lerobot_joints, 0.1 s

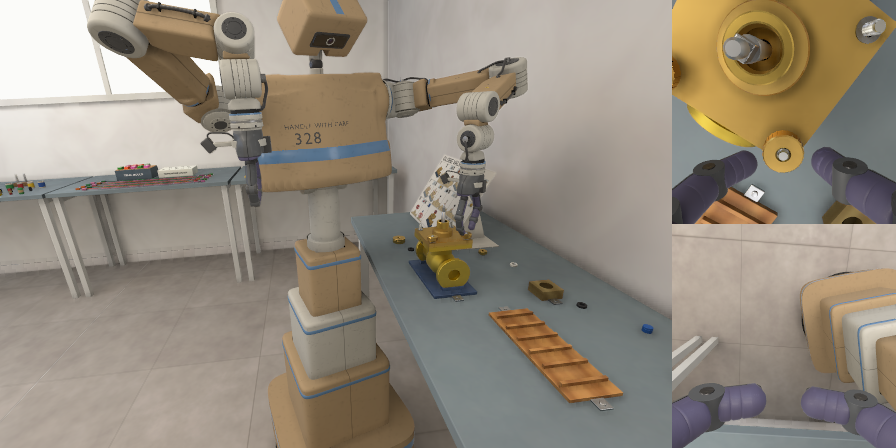R joints 131 35 -116 123 -71 27 8, 326 -247 317, 0 0 -100, -97 23 0, 18, tips 0 -18 131, 0 17 131. L joints 103 44 -116 119 -71 1 95, 332 292 171, 0 0 -100, -37 93 0, 32, tips 0 25 146, 0 -24 147. Torso joints 638. Base. Camera 1005 -331 504, -88 33 -34, 36 93 -5
{"right_j1.pos": 131.5, "right_j2.pos": 35.2, "right_j3.pos": -115.7, "right_j4.pos": 123.4, "right_j5.pos": -71.4, "right_j6.pos": 27.1, "right_j7.pos": 8.4, "right_grip.pos": 15, "right_thumb_x.pos": 0.0, "right_thumb_y.pos": -17.9, "right_thumb_z.pos": 130.6, "right_index_x.pos": 0.0, "right_index_y.pos": 17.0, "right_index_z.pos": 130.7, "left_j1.pos": 103.4, "left_j2.pos": 43.7, "left_j3.pos": -115.6, "left_j4.pos": 118.9, "left_j5.pos": -71.2, "left_j6.pos": 0.7, "left_j7.pos": 94.7, "left_grip.pos": 26, "left_thumb_x.pos": 0.0, "left_thumb_y.pos": 24.9, "left_thumb_z.pos": 146.0, "left_index_x.pos": 0.0, "left_index_y.pos": -24.1, "left_index_z.pos": 146.5, "t1.pos": 637.8, "forward.pos": 0.0, "left.pos": 0.0, "turn_left.pos": 0.0}

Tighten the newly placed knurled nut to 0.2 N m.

{"right_j1.pos": 131.4, "right_j2.pos": 35.2, "right_j3.pos": -115.8, "right_j4.pos": 123.4, "right_j5.pos": -71.4, "right_j6.pos": 27.1, "right_j7.pos": 8.3, "right_grip.pos": 15, "right_thumb_x.pos": 0.0, "right_thumb_y.pos": -18.6, "right_thumb_z.pos": 130.6, "right_index_x.pos": 0.0, "right_index_y.pos": 17.1, "right_index_z.pos": 130.6, "left_j1.pos": 101.5, "left_j2.pos": 43.5, "left_j3.pos": -116.0, "left_j4.pos": 117.7, "left_j5.pos": -70.1, "left_j6.pos": -0.8, "left_j7.pos": 106.7, "left_grip.pos": 21, "left_thumb_x.pos": 0.0, "left_thumb_y.pos": 19.9, "left_thumb_z.pos": 146.0, "left_index_x.pos": 0.0, "left_index_y.pos": -19.1, "left_index_z.pos": 146.5, "t1.pos": 638.1, "forward.pos": 0.0, "left.pos": 0.0, "turn_left.pos": 0.0}
